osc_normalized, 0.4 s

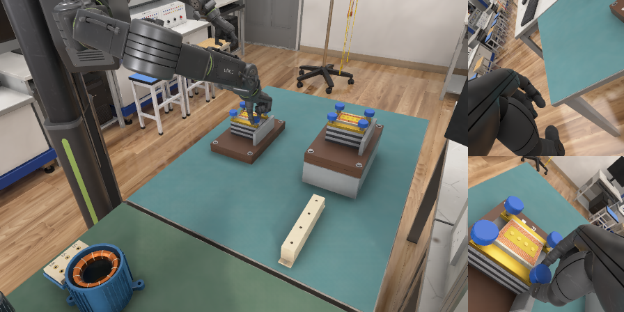R 498 -182 108, -1 1 -100, 64 76 0, 12, tips 12 22 105, 12 58 106, 6 37 59, -8 34 54, -18 32 49. L 453 289 181, 0 0 -100, -93 38 0, 16, tips 14 -20 90, 14 -59 92, 5 -36 62, -8 -34 55, -18 -33 50. Base. Camera 354 -1074 617, 7 81 -58, 99 -11 -3

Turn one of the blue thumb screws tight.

[0.000, 0.000, 0.000, 0.000, 0.000, 0.000, 0.76, -0.089, 0.027, -0.001, 0.086, -0.025, -0.001, 0.000, 0.000, 0.000, 0.000, 0.000, 0.000, 0.000, 0.000, 0.000, 0.001, -0.002, 0.000, 0.000, 0.000, 0.000, 0.62, 0.000, 0.000, 0.000, 0.000, 0.000, 0.000, 0.000, 0.000, 0.000, 0.000, 0.000, 0.000, 0.000, 0.000, 0.000, 0.000, 0.000, 0.000]
